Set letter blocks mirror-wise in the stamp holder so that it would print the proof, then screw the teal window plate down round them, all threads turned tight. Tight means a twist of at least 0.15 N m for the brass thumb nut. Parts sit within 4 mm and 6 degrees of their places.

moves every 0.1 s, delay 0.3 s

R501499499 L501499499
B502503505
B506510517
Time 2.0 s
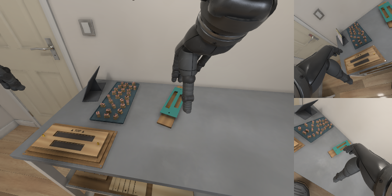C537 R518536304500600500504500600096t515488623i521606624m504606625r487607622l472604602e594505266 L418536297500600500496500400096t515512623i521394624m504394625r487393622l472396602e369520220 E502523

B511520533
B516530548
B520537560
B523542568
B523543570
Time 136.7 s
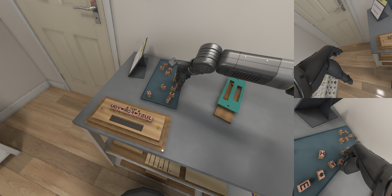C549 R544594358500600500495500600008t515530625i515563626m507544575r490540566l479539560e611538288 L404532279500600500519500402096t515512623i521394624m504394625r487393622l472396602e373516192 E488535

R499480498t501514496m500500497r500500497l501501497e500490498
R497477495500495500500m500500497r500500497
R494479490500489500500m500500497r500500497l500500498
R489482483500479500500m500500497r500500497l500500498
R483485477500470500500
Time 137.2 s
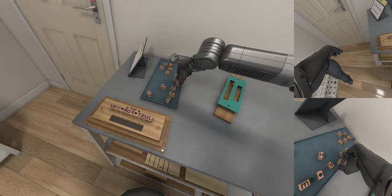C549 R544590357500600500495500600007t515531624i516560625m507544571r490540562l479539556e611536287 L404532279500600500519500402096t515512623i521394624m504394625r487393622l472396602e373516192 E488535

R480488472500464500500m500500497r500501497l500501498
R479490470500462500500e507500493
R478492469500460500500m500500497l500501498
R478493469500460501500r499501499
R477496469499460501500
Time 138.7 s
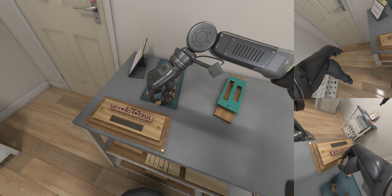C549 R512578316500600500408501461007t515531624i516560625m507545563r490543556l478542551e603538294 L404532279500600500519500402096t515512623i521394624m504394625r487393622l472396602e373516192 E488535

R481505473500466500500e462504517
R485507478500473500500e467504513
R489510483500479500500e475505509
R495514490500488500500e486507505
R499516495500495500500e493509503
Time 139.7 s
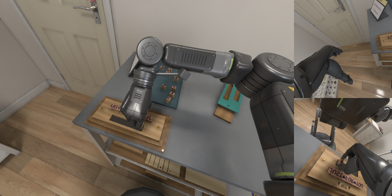C549 R498587298500600500466500406007t515531624i516560625m507545563r490543556l478542551e578543308 L404532279500600500519500402096t515512623i521394624m504394625r487393622l472396602e373516192 E488535

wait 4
R502499499
hold
hold
hold
R501500499
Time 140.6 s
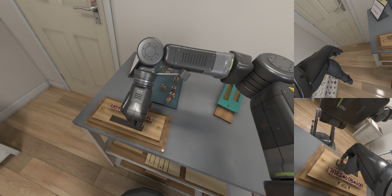C549 R498587298500600500466500406007t515531624i516560625m507545563r490543556l478542551e578543308 L404532279500600500519500402096t515512623i521394624m504394625r487393622l472396602e373516192 E488535

R501502499
R501504498500501500500
R501505498
R501504499
R501504500
R501503500
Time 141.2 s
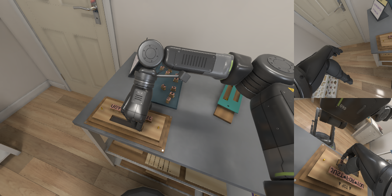C549 R498589297500600500465500406007t515531624i516560625m507545563r490543556l478542551e579544308 L404532279500600500519500402096t515512623i521394624m504394625r487393622l472396602e373516192 E488535

R501502499
hold
hold
hold
R501500500t501507498i501494498
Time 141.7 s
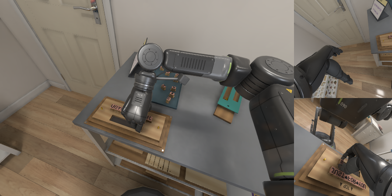C549 R498591297500600500465500406007t515531624i516561625m507545563r490543556l478542551e579545308 L404532279500600500519500402096t515512623i521394624m504394625r487393622l472396602e373516192 E488535

Rt500501500i500499500
Rt500499500i500501500
Rt500498500i500501500
Rt500498500i500502500
R501498499t500497500i500502500
R501490499t500497500i500503500
R501481500500501500500i500503500m500500502r500499502l500499501
R502479504500508500500t500498500i500503500m500499506r500496504l500500503
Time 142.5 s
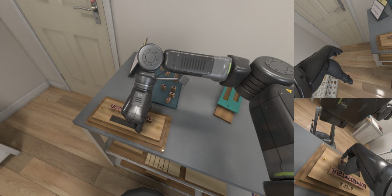C549 R498591298500600500465500406010t515529624i515563625m507545563r490543556l478542551e579546308 L404532279500600500519500402096t515512623i521394624m504394625r487393622l472396602e373516192 E488535

R503482509500516500500r500499505l500499503
R505486516500527500500m499500506r500499503l501498506e523489491
R505489521500536500500i499501500m499500502r500501505
R506491524500541501500m500500502l500500503
R506493525500543501500m500500502l500500502e529492485
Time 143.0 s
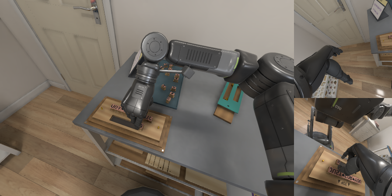C549 R499584299500600500459500409015t515526624i515567625m507545567r490541559l478541553e581543307 L404532279500600500519500402096t515512623i521394624m504394625r487393622l472396602e373516192 E488535

R506495526501544500500r500500502e527488484
R506496525501544500500m500500502e524488484
R506497526500544501500m500500502r500499501e519486485
R506498526500544501500r500499501
R505500526500544500500m500500502
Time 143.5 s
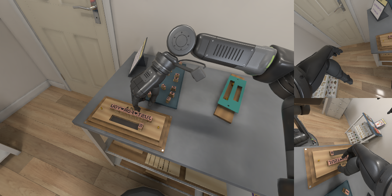C549 R501580312500600500408500462016t515525624i515569625m506544571r490541565l478540559e595537300 L404532279500600500519500402096t515512623i521394624m504394625r487393622l472396602e373516192 E488535

R505500525501544500500
R505501525501544500500
R506502525500543500500e489481500
R505505525500542500500e484483504
R505506524501540500500e479486507
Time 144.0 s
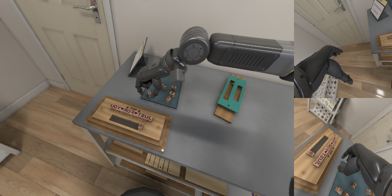C549 R504579326500600500408500540016t515525624i515569625m507544574r490540566l478539559e601529293 L404532279500600500519500402096t515512623i521394624m504394625r487393622l472396602e373516192 E488535

R504508520501535499500
R504509516501528499500
R503512510500518499500
R502514505500510500500
R501510501
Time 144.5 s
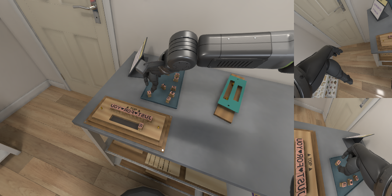C549 R506582338499600500457500590016t515525624i515569625m507544574r490540566l478539559e594522295 L404532279500600500519500402096t515512623i521394624m504394625r487393622l472396602e373516192 E488535

hold
hold
hold
hold
R501504499
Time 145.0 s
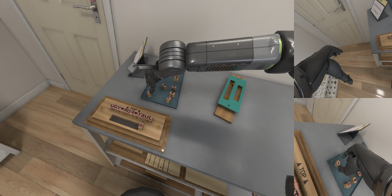C549 R507587341500600500474500596016t515525624i515569625m507544574r490540566l478539559e590523298 L404532279500600500519500402096t515512623i521394624m504394625r487393622l472396602e373516192 E488535

R501510498
R501513498
R501511499
R501507500
R501504499e498499500
R501502499
